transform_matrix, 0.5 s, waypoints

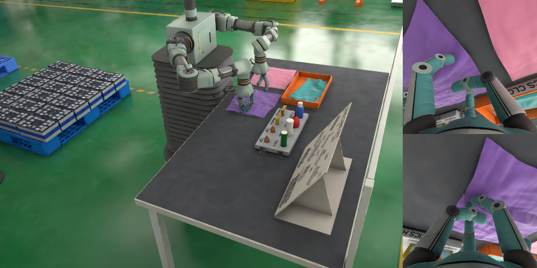R 448 -276 17, 0 0 -100, 6 100 0, 12, tips 0 23 114, 9 5 147, -8 2 146. L 451 -55 36, 0 0 -100, 5 100 0, 56, tips 0 -26 111, 36 -20 147, -35 -20 146. Base. Camera 1060 -1712 990, -43 69 -58, 88 47 -9
right matrix: -0.998 0.057 0.002 0.448 0.057 0.998 0.002 -0.276 -0.002 0.002 -1.000 0.017; gripper: 0.012; thumb: 0.000 0.023 0.114; index: 0.009 0.005 0.147; middle: -0.008 0.002 0.146
left matrix: -0.999 0.055 0.004 0.451 0.055 0.999 0.000 -0.055 -0.004 0.000 -1.000 0.036; gripper: 0.056; thumb: 0.000 -0.026 0.111; index: 0.036 -0.020 0.147; middle: -0.035 -0.020 0.146
base: 0.000 0.000 0.000

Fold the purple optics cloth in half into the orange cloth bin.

right matrix: -0.998 0.057 0.002 0.449 0.057 0.998 0.001 -0.277 -0.002 0.001 -1.000 0.016; gripper: 0.000; thumb: 0.000 0.023 0.112; index: 0.004 0.003 0.144; middle: -0.006 0.004 0.145
left matrix: -0.999 0.028 -0.015 0.451 0.028 1.000 0.002 -0.057 0.015 0.002 -1.000 0.021; index: 0.036 -0.021 0.147
